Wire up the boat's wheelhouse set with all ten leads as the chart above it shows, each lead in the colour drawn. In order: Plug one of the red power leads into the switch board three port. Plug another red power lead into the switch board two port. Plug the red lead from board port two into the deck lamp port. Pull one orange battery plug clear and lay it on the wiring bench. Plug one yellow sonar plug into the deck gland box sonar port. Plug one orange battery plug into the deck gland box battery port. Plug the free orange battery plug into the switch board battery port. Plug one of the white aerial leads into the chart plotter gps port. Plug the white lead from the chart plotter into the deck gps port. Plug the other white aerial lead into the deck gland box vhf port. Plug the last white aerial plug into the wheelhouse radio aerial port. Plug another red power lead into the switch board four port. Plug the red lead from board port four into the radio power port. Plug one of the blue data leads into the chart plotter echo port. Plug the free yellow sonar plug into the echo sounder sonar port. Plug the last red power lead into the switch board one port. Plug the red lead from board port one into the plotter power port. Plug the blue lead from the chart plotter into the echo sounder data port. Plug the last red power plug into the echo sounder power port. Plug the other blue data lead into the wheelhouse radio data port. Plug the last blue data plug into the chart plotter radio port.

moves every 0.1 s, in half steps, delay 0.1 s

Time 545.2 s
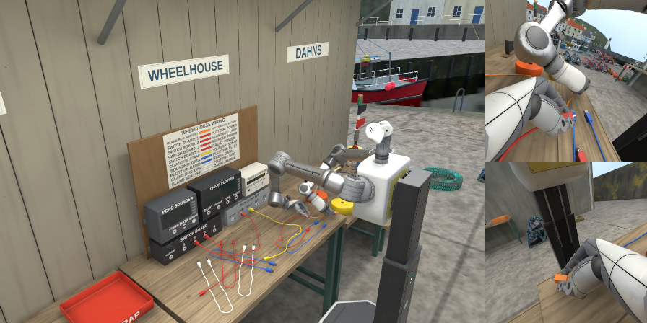C522 R635782714574567505507500400003t516536634i518561635m507549568r489546560e655704769 L591776699567562459448500415001t517461634i517437635m507452568r489453560e545672659

R523500438500532500500t505520493i503481492 Lt504466483i507534482
R523500432500534500500t505524491i504477489 Lt504465482i507535481
R517500430500536500500t506527489i505474487 Lt504464482
R505498430499536502500t506531487i506470485 Lt505464482i508536480
R492498431499538502500t507535484i507467482 Lt505463481
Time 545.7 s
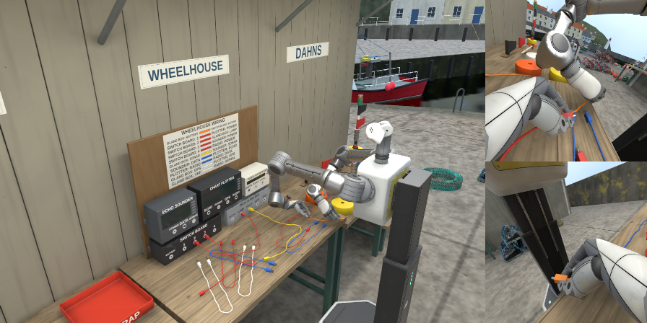C522 R640783695572567482476500403003t516536634i517561635m507549568r489546560e666708772 L592776699567562459448500415001t517461634i517437635m507452568r489453560e545672659

R484500430500538500500t507538481i508464479 Lt505461480i508539478
R482500430498538499500t507538481 Lt505461479
R480500429498538501500t507538482 Lt505461479
R479500431499538502500t507537482 Lt505461480
R471498437500538500500 Lt505461480
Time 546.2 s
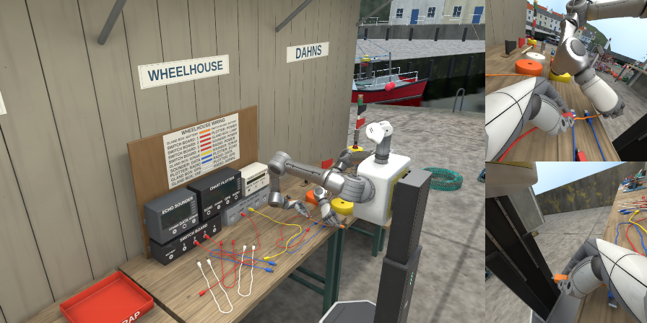C522 R635783678564567461448500414002t516537634i517561635m507549568r489546560e669713772 L591776699567562459448500415000t517461633i517436635m507452568r489453560e545672659

R461498444500538500500 Lt505461480
R453500448499538502500 Lt505461480
R449500449499538502500 Lt505461480
R449500449500540500500 Lt505461480
R450498451502540501500 Lt505461480
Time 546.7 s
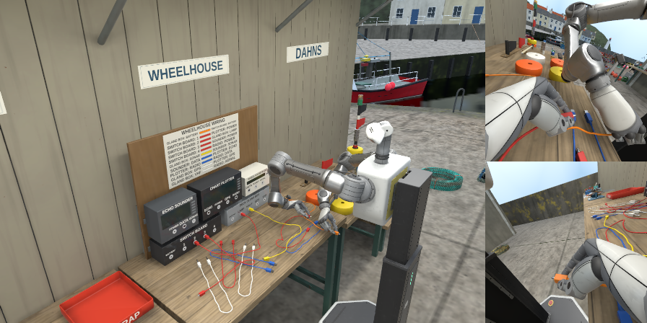C522 R621783662546566441421500439002t516537634i517561635m507549568r489546560e667718769 L591776699567562459448500415000t517460634i517436635m507452568r489453560e545672659

R457498455501534502500 Lt505461480
R466498467499526502500 Lt505461480
R481498480499514502500 Lt505461480
R494500492500506500500t506535484i507467481 Lt505461480
Rt505527489i505473487m500500499r500501499 Lt505461480
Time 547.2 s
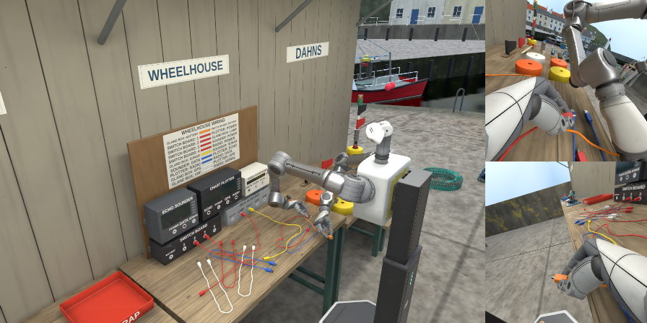C522 R614783655534566433411500455002t516537634i517561635m507549568r489546560e662718767 L591776699567562459448500415000t517460634i517436635m507452568r489453560e545672659

Rt504519493i503481491 Lt505461480
Rt504516495i503483493 Lt505461480
Rt504517494 Lt505461480
R499498496 Lt505461480
R500500494 Lt505461480
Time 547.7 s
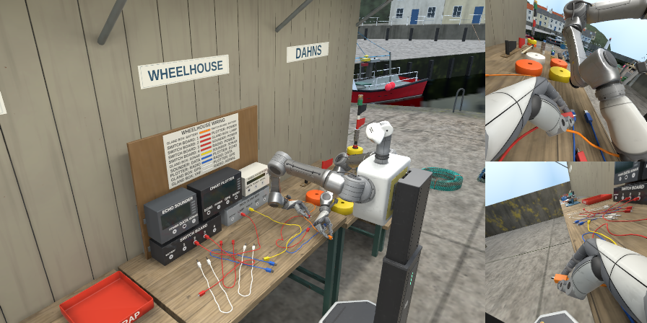C522 R613783655534566433411500455003t516536634i518562635m507549567r489547559e662718767 L591776699567562459448500415000t517460634i517436635m507452568r489453560e545672659

R499500496 Lt505461480
Lt505461480
Lt505461480
Lt505461480
L502504501501498502500t505461480
L504516507507494512500t505461480
L509530513513490521500t505461480
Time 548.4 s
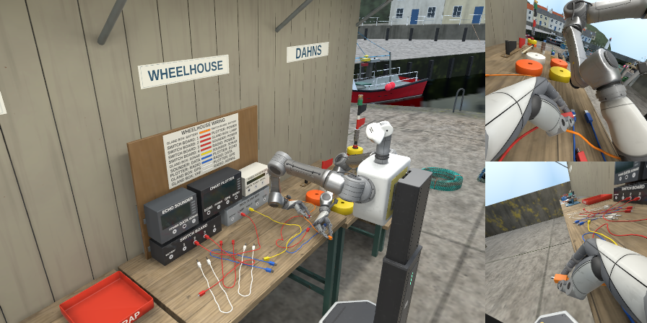C522 R613783654534566433411500455003t516536634i518562635m507549567r489547559e661718767 L591777699567563460449500414000t517460634i517436635m507452568r489453560e545672659

L510538516515488526500t505461480
L509540511512490522500t505463481i508537479
L505530506507494512500t502478490i504524489m500501503r500502504
Rt504517495m500500501r500499501 L502520501t499500498i500502498m500501508r500501505
Lt498511500i498491500r500504508
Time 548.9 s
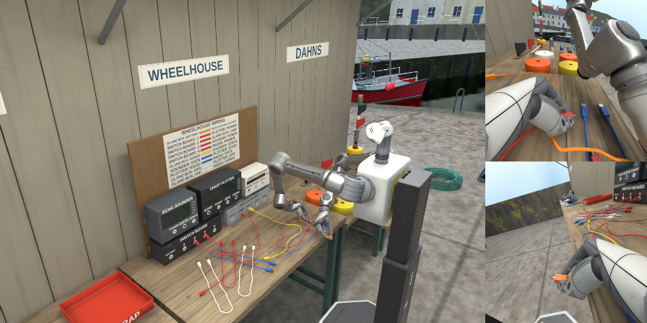C522 R613783654534566433411500455003t516536634i518562635m507549567r489547559e661718767 L593786703558576471455500410000t517461634i523437635m507452569r489454562e545674659

Rt505517495 Lt498512501i493488500m500500507r500502507
Rt505518494 Lt498511501i496489501m500500506
Rt505518494 Lt499504501i498496500m500501504r500500503
Rt505517494 Li499500500m499500502
Rt505517494 L501494498t500498500i500502500
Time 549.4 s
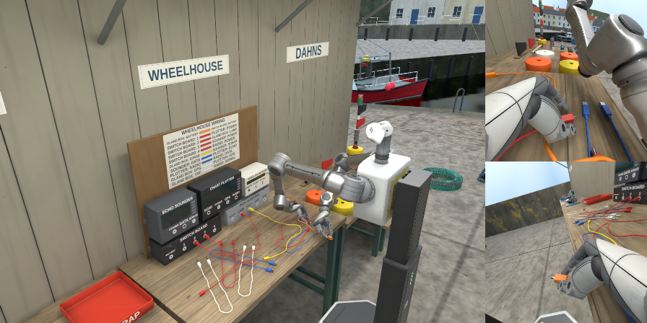C522 R613783654534566433411500455003t516536634i518562635m507549567r489546560e661718767 L593787703558576471456500410018t515474634i516425635m507453580r489457571e545674659

Rt505517494 L501480498
Rt505517494 L499462498
Rt505517494 L493444496500498500500
Rt505517494 L481432492500496500500
Rt505517494 L464422489500494500500
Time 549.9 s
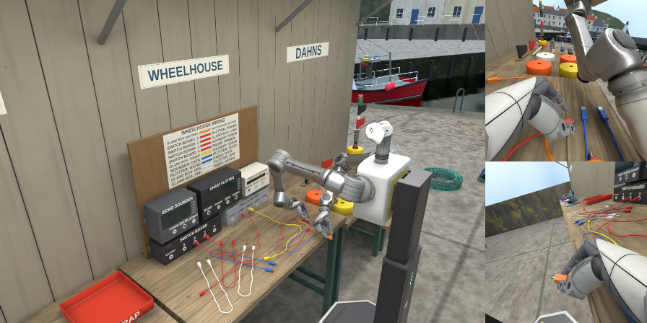C522 R613783654534566433411500455003t516536634i518562635m507549567r489546560e661718767 L592780703558576472456500410016t515472634i516426636m506453580r489457571e544667657

Rt505517494 L448422486501488502500
Rt505517494 L439432481501476504500
Rt505517494 L434446478501462504500
R501498496502500501500t505517494i502483493 L430458474502448507500
Rt505517494 L427466473501440509500
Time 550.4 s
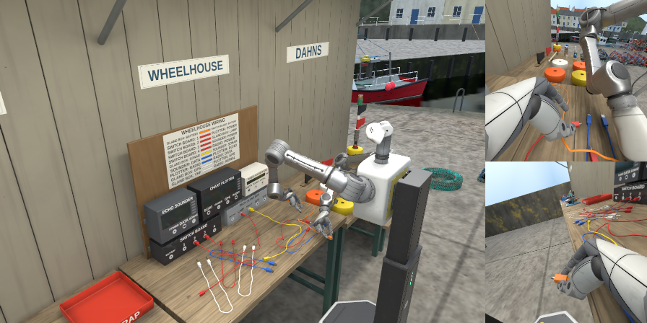C522 R613783654533566433411500455003t516536634i518562635m507549567r489546560e661718767 L576761699560579486478500402016t515472634i516426636m506453580r489457571e537648637

Rt505517494 L429468474500438508500
Rt506517494 L430468474500436508500
Rt506518494 L432470477499436510500
Rt505517494 L434470478497436510500
Rt505517494 L436470478495436509500
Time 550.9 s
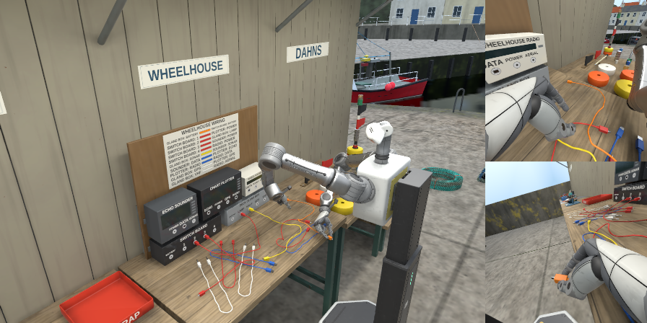C522 R613783654533567434411500455003t516536634i517562635m507549567r489546560e660718767 L557754694551584520535500407016t515472634i516426636m506453580r489457571e530646605

Rt505517494 L437468468493438508500
Rt505518494 L441464446494446506500
Rt505518495 L448460423496454507500
Rt505517495 L457456407496462505500
Rt505518494 L463454397496466505500
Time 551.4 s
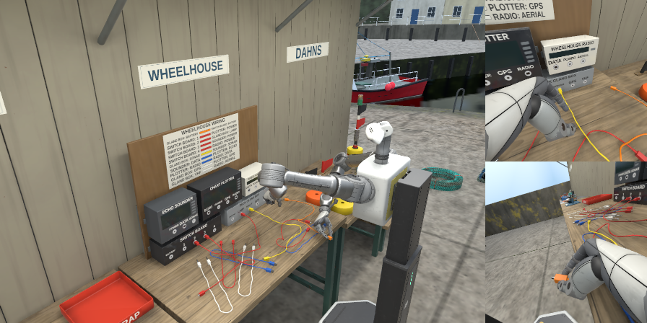C522 R613783654533567434411500455003t516536634i517562635m507549567r489546560e660718767 L540744681531588536576500435016t515472634i516426636m506453580r489457571e532652571

Rt505518494 L466454393495468503500
Rt505518494 L466456393495468503500
Rt505518494 L463456397495468503500
Rt505518494 L465458402495468503500
Rt505518494 L471464416496474501500
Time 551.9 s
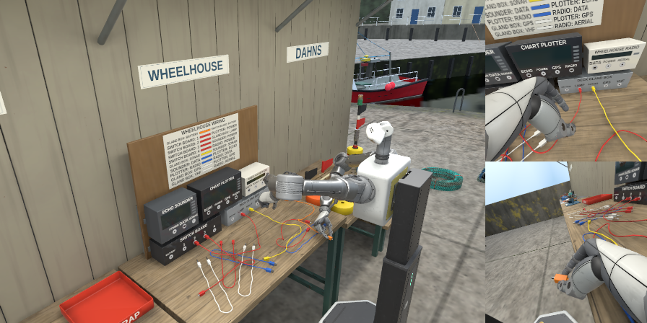C522 R613783654533567434411500455003t516536634i517562635m507549567r489546560e661718767 L529733653517590541592500461016t515472634i516426636m506453580r489457571e548651541

Rt505518494 L481474440496482501500
Rt505518494 L490486472
Rt505518494 L497494495498498499500
Rt505518494
Rt505518494
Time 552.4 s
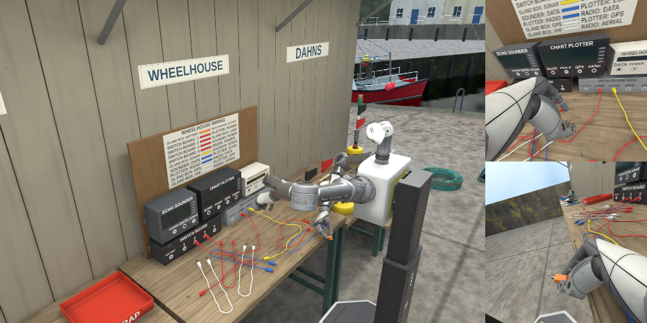C522 R613783654533567434411500455003t516536634i517562635m507549567r489546560e661718767 L524728642512591541596499472016t515472634i516426636m506453580r489457571e554653534

Rt505518494 L504498499
Rt505518494
Rt505518494 L506498500
Rt505518494
Rt505518494
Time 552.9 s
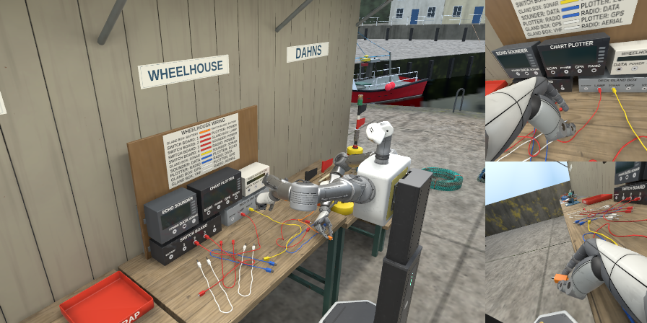C522 R613783654533567434411500455003t516536634i517562635m507549567r489546560e661718767 L525728642512591540596499472016t515472634i516426636m506453580r489457571e554653534

Rt505518494
Rt505518494
R502498501t505518494
R501480511500490500500t505518494
R497458524500478500500t505518494
R491436535499464502500t505518494
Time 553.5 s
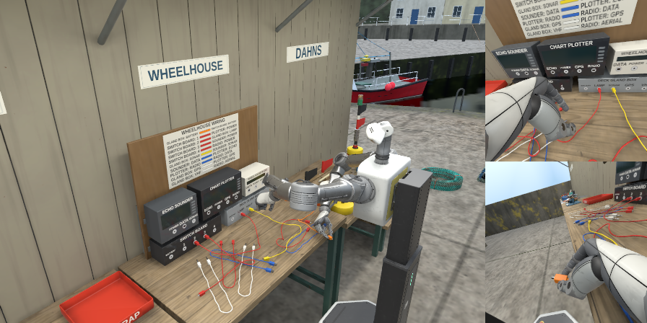C522 R613780656537567435413500451003t516536634i517562635m507549567r489546560e660715768 L525728642512591540596499472016t515472634i516426636m506453580r489457571e554653534

R489422543500456500500t505522492i503480491
R489414549500450500500t506526490i505476489
R489416549500448500500t506530487i506472486
R488424553500444500500t507533485i507469484
R489436557501440498500t507537482i508466481
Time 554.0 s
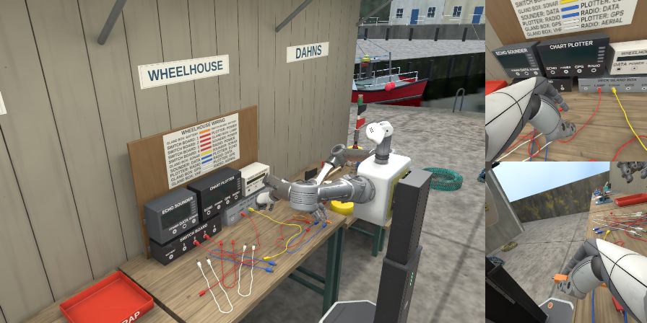C522 R611760668559567456440500420002t516537634i517561635m507549567r489546560e651700768 L525729642512591540596499472016t515472634i516426636m506453580r489457571e554653534

R491444558501436498500t507538481i508464479
R493448558501434498500t507538481
R494448561500434500500t507537481
R494450561500434500500
R494450559501432498500
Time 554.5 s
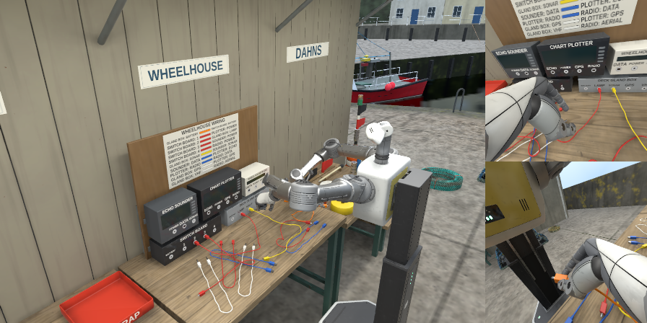C522 R608746686573568494492500400002t516537634i517562635m507549567r489546560e636688759 L525729642512591540596499472016t515472634i516426636m506453580r489457571e555653534

R496450560501432498500
R496450560502432499500
R496450560502434499500e456440453
R498450556502434499500e456412445
R497450549502432501500e459392435
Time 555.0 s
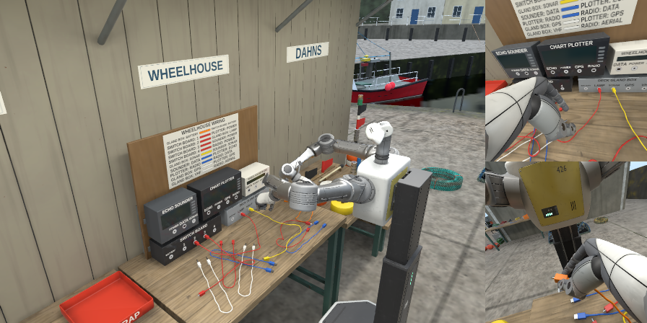C522 R606734703565567536549500413002t516538634i517562635m507549567r489546560e625672748 L525729643512591540596499472016t515472634i516426636m506453580r489457571e555653534

R497450545502432501500e467386429
R497452543500432500500e477386426
R497452543500434500500e487388425
R499452546502434501500e499386422
R498452547502434501500e509388423
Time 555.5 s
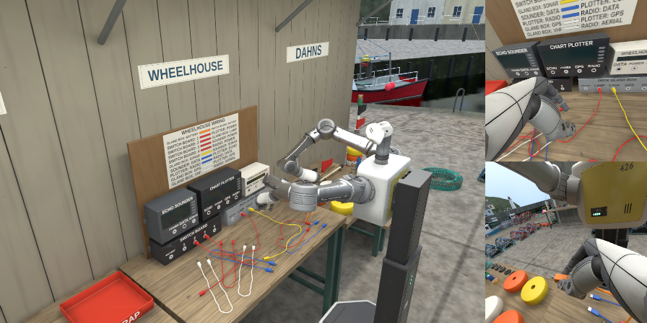C522 R603721716532568566590500456002t516538634i517562635m507549567r489546560e621642730 L525729642512591540596499472016t515472634i516426636m506453580r489457571e555653534

R498452547502434499500t506537482e520404441
R499454546515434498500t506537482e519428451
R499456546531434501500t506537482e514442448
R498446535540434506500t506537482
R497432522543436509500t506537482
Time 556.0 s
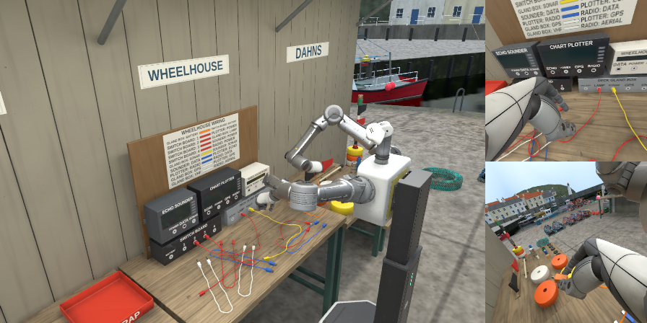C522 R600709729488556582599501514002t516537634i517562635m507549567r489546560e626621716 L525728643512591540596499472016t515472634i516426636m506453580r489457571e554653534

R495418509543436515500t506537482
R495408503540436519500t506537482
R495406503537434524500t506537482
R494404506533434529500t506537482
R494404506530440532500t506537482
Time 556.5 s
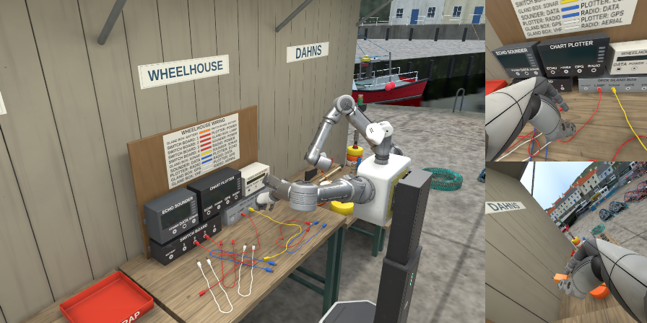C522 R596685731434520573574500567002t516537634i517562635m507549567r489546560e639603701 L525728642513591541596499472016t515472634i516426636m506453580r489457571e554653534

R492402506527448533500t506537482
R491396501524460537500t506537482e557462492
R492390498522474538500t506537482
R495386496515482527500t506537482
R493382496507484512500t506537482e607452512
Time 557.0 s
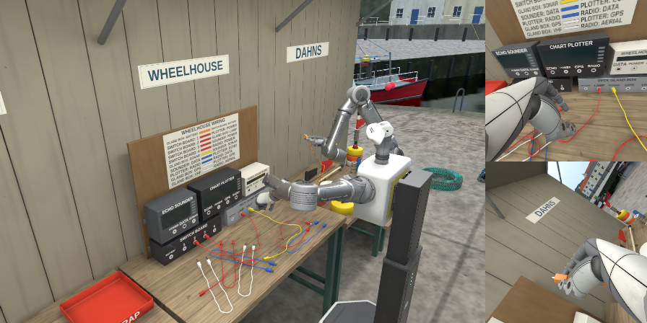C522 R592657730412482544544500590002t516537634i517562635m507549567r489546560e657591699 L525729643512591540596499472016t515472634i516426636m506453580r489457571e554653534

R495380494501486502500t506537482e625466561
R497380495500486500500t506537482e622490600
R498380501502484501500t506537482e612506605
R494380500502484501500t506537482e594522602
R491380495502484501500t506537482e577534597
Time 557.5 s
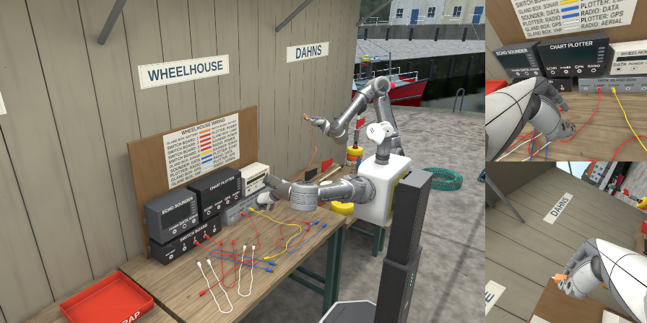C522 R589625729407480532532500595002t516537634i517562635m507549567r489546560e688588720 L525728643512591540596500472016t515472634i516426636m506453580r489457571e554653534

R491380495501484502500t506537482e560540585
R495382496501484502500t506537482e547534565
R497386497501486502500t506537482e538522539
R501394498t506537482e521516527
R502406499t506537482e509512519
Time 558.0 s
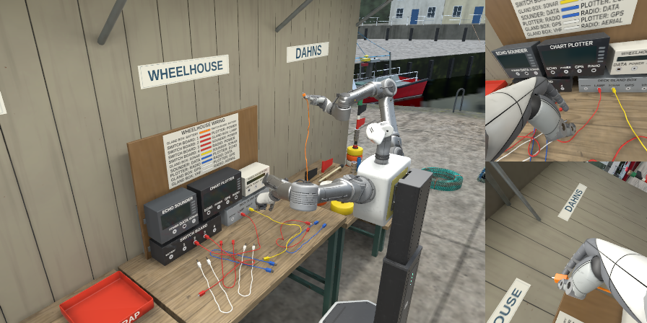C522 R587595727404479521521500598002t516537634i517562635m507549567r489546560e700595734 L525728642512591540596499472016t515472634i516426636m506453580r489457571e554653534

R502422501500498500500t506537482
R502438501t506537482
R504460499t506537482
R506484500t506537482
Rt506537482
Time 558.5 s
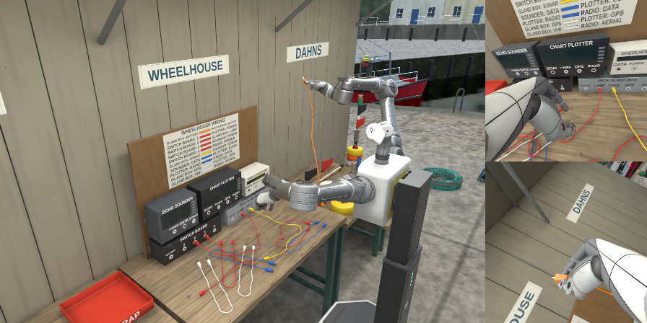C522 R586579727404480520520500598002t516537634i517562635m507549567r489546560e701595734 L525729642512591540596499472016t515472634i516426636m506453580r489457571e554653534

Rt506537482
Rt506537482
Rt506537482
R506498500t506537482
Rt505537482
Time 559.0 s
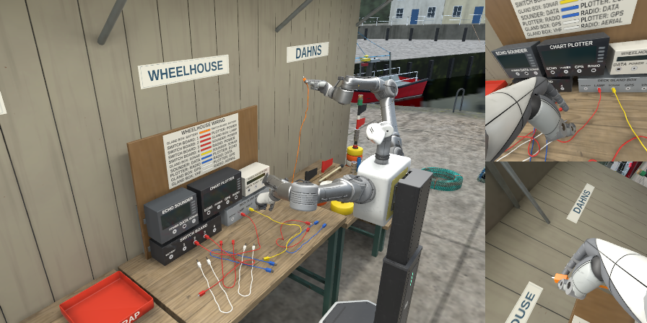C522 R586579727404479520520500598002t516537634i517562635m507549567r489546560e701596735 L525728643512591540596499472016t515472634i516426636m506453580r489457571e554653534

Rt505537482
R506498502t505537482
Rt505537482
Rt505537482
Rt505537482
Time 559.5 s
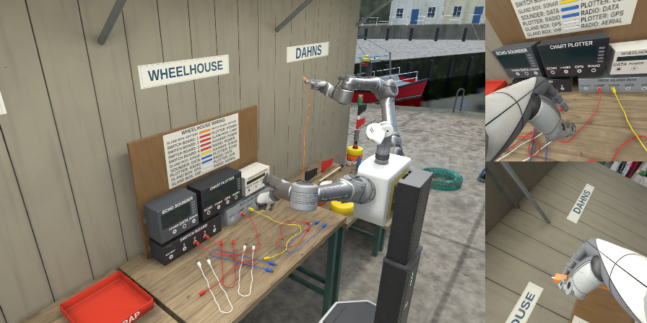C522 R587579727404479520520500598002t516537634i517562635m507549567r489546560e701596735 L525728642512591540596499472016t515472634i516426636m506453580r489457571e554653534

Rt505537482
Rt505537482
Rt505537482
Rt505537482
Rt505537482
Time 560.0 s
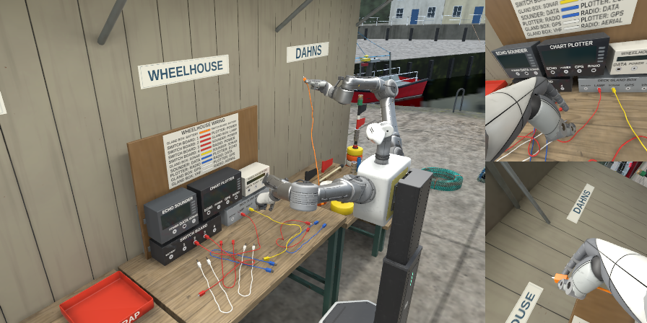C522 R587579727404479520520500598002t516537634i517562635m507549567r489546560e701596735 L525728642512591540596499472016t515472634i516426636m506453580r489457571e554653534

Rt505537482
Rt505537482
Rt505537482
Rt505537482
Rt505537482
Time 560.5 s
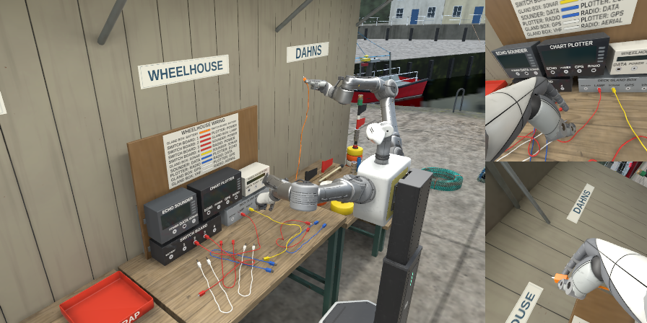C522 R587579727404479520520500598002t516537634i517562635m507549567r489546560e701596735 L525728642512591540596499472016t515472634i516426636m506453580r489457571e554653534

Rt505537482
Rt505537482
Rt505537482
Rt505537482
Rt505537482
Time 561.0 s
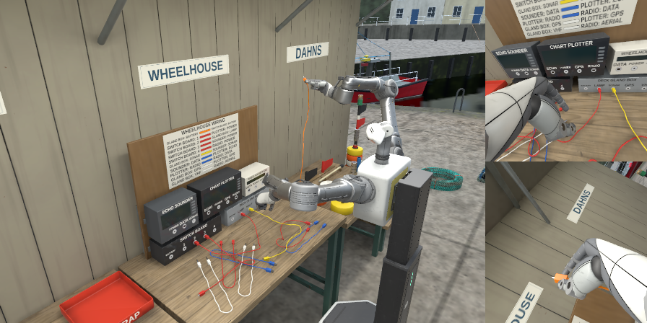C522 R587579727404479520520500598002t516537634i517562635m507549567r489546560e701596735 L525728642512591540596499472016t515472634i516426636m506453580r489457571e554653534

Rt505537481
Rt505537481
Rt505537482
Rt505537482
Rt505537482
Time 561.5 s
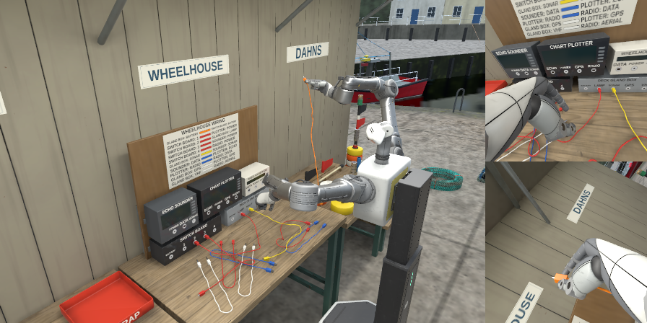C522 R587579727404479520520500598002t516537634i517562635m507549567r489546560e701596735 L525728642512591540596499472016t515472634i516426636m506453580r489457571e554653534

Rt505537481
Rt505537481
Rt505537482
Rt505537482
Rt505537482
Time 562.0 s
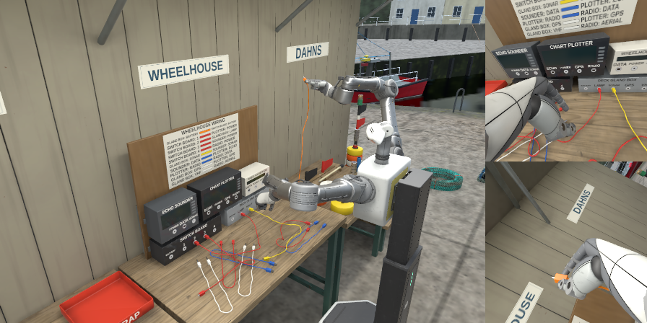C522 R587579727404479520520500598002t516537634i517562635m507549567r489546560e701596735 L525728642512591540596499472016t515472634i516426636m506453580r489457571e554653534

Rt505537481
Rt505537481i508463478
Rt505537481
Rt504537482
Rt505537482
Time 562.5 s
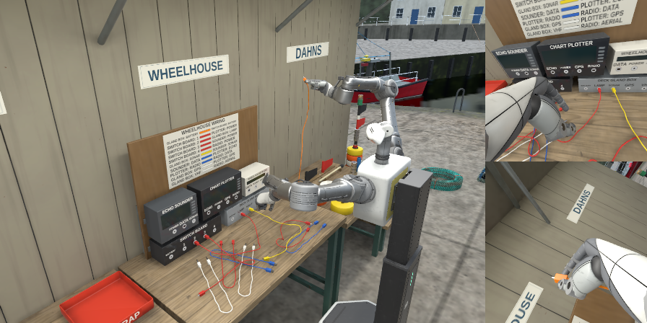C522 R587579727404479520520500598002t516537634i517562635m507549567r489546560e701596735 L525728642512591540596499472016t515472634i516426636m506453580r489457571e554653534

Rt505537481
Rt505537481
Rt504537481
Rt504537481
Rt504537481
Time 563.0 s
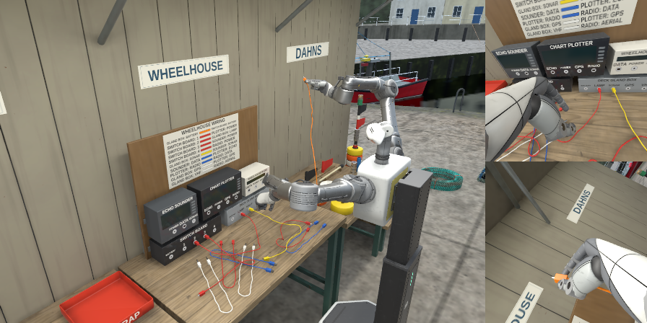C522 R587579727404479520520500598002t516537634i517562635m507549567r489546560e701596735 L525728642512591540596499472016t515472634i516426636m506453580r489457571e554653534

Rt504537482
Rt504537482
Rt504537481 B500502500
Rt504537481 B500505500
Rt504537481 B500511500
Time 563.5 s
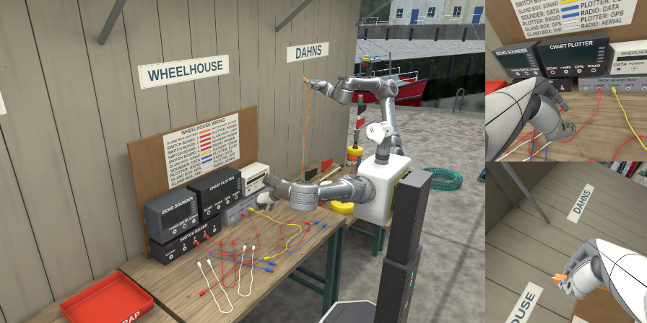C522 R587579727404479520520500598002t516537634i517562635m507549567r489546560e701596734 L525728642512591540596500472016t515472634i516426636m506453580r489457571e554653533

Rt504537482 B500516500
Rt504537482 B500522500
Rt504537482 B500527501
Rt504537481 B500532501
Rt503532485i507467482 B499536501
